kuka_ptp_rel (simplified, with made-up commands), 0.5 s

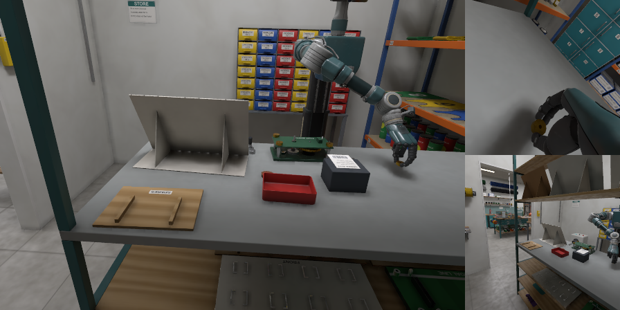R joints 89 11 -118 78 -128 47 -100, 635 76 48, 2 0 -100, 98 21 2, 19, tips 15 30 124, 24 65 125, 7 64 125, -10 40 58, -21 40 53. Torso joints 757. Base. Camera 1533 -607 455, -92 6 -39, 5 100 2

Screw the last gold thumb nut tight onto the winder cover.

PTP_REL {A1 7.42, A2 6.05, A3 1.93, A4 10.83, A5 4.10, A6 4.44, A7 -1.15}
GRIP(3.7)
SET_thumb({thumb_x -0.9, thumb_y -2.3, thumb_z 1.0})
SET_index({index_x 0.4, index_y 1.1, index_z 0.5})
SET_middle({middle_x -0.1, middle_y 1.0, middle_z 0.7})
SET_ring({ring_x -0.4, ring_y 1.2, ring_z -1.2})
SET_little({little_x -0.3, little_y 0.9, little_z -0.8})
